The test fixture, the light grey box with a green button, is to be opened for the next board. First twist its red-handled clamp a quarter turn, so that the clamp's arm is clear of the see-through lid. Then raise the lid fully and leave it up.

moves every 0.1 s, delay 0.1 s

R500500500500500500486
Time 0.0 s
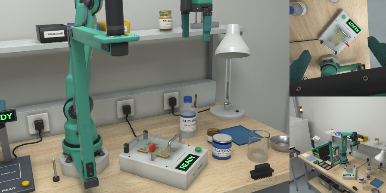C517 R539531498500600500539500408110

R495506497500498500500
R487515492500495500471
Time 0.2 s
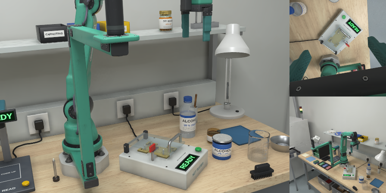C517 R539531498500600500539500408104

R476527485500491500500
R467539479500488500484
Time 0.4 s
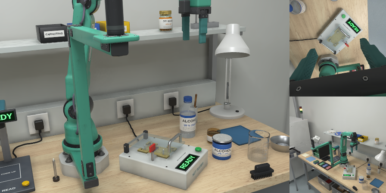C517 R535535496500600500543500410081

R460549475500485500500
R457556473500484500486
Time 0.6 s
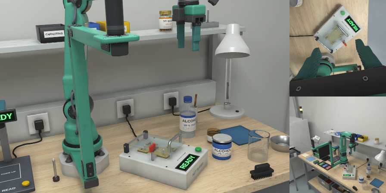C517 R529542492500600500550500413067

R456561473500482500500
R457564474500482500486
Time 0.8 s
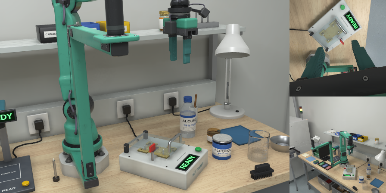C517 R522552488500600500558500418053

R459567476500482500500
R462569477500482500500
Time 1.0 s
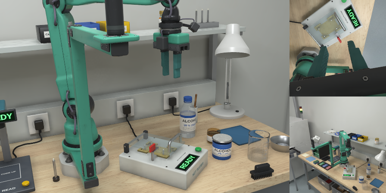C517 R515563484500600500566500425039

R466572480500482500500
R470574482500482500500
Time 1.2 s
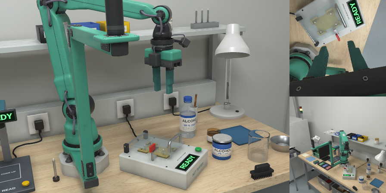C517 R509574481500600500573500432039

R476572486500484500500
R483566490500486500500
